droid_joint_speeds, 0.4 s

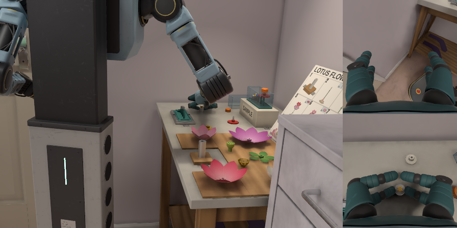R joints -6 35 -6 94 46 -35 74, 536 -318 797, 73 22 -64, 29 -96 0, 3, tips 19 -10 105, 19 9 104, -19 16 108, -19 -16 108. L joints -47 -2 20 125 67 -54 14, 315 230 807, 67 -47 -57, -57 -82 0, 112, tips 19 66 131, 19 -66 131, -19 -66 131, -19 66 131. Torso joints 733. Base. Camera -1006 -428 1218, 95 15 -29, 17 -99 4

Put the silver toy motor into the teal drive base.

[-0.02, 0.02, 0.03, 0.07, -0.02, -0.05, 0.05, 0.99, 0.000, 0.000, 0.000, 0.000, 0.001, 0.003, 0.000, 0.000, 0.000, 0.000, 0.000, 0.000, 0.00, 0.00, 0.00, 0.00, 0.00, 0.00, 0.00, 0.00, 0.000, 0.000, 0.000, 0.000, 0.000, 0.000, 0.000, 0.000, 0.000, 0.000, 0.000, 0.000, 0.000, 0.000, 0.000, 0.000]
